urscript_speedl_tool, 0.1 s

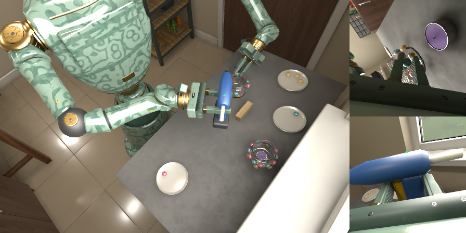R 74 589 399, 98 0 -20, -20 -1 -98, 50. L 162 780 683, -64 49 -59, 69 71 -15, 17. Base. Camera 1625, -13 84 52, 99 16 0

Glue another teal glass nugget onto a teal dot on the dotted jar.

speedl(in_tool([0.000, 0.000, 0.000, 0.00, 0.00, 0.00]), a=5) # right
rq_move(143) # right
speedl(in_tool([-0.015, 0.005, 0.024, 0.00, 0.00, 0.00]), a=5) # left
rq_move(228) # left
set_base([0.000, 0.000, 0.00])
